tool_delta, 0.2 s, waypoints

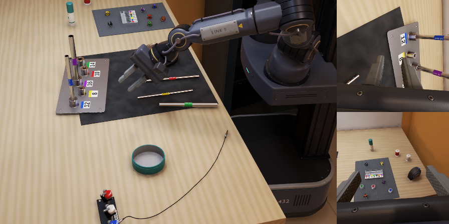R 97 615 1855, -92 40 -1, -6 -12 99, 110. L -120 857 1190, -72 69 -4, -68 -70 21, 29. Camera 945, 0 63 78, 100 0 0

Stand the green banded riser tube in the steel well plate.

R500500500500500500500 L495470475506497452500
